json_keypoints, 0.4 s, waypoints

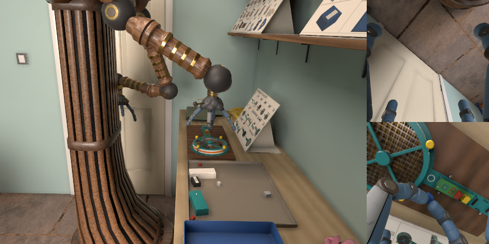R 491 114 95, -1 -1 -100, 26 97 -1, 7, tips 0 -13 163, 131 0 169, 0 14 163, -131 0 169. L -117 519 0, 0 0 -100, 0 -100 0, 195, tips 0 110 179, 110 0 179, 0 -110 179, -110 0 179. Base. Camera 337 -1375 611, 0 95 -31, 100 1 2
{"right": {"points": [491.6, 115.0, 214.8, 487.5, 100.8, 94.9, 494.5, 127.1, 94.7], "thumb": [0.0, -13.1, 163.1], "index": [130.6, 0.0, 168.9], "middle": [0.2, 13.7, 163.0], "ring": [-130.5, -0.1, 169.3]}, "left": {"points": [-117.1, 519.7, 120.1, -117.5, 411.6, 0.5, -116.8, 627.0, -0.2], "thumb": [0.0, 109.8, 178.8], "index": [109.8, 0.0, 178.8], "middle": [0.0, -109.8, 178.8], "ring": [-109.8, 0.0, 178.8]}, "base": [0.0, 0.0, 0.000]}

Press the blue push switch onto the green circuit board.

{"right": {"points": [480.1, 156.6, 177.8, 479.6, 146.3, 57.8, 480.1, 166.3, 57.8], "thumb": [0.0, -10.5, 160.8], "index": [130.0, 0.0, 169.5], "middle": [0.2, 9.3, 160.2], "ring": [-130.5, 0.0, 169.4]}, "left": {"points": [-117.1, 519.8, 120.0, -117.4, 411.9, 0.3, -116.8, 627.3, -0.2]}, "base": [0.0, 0.1, 0.000]}
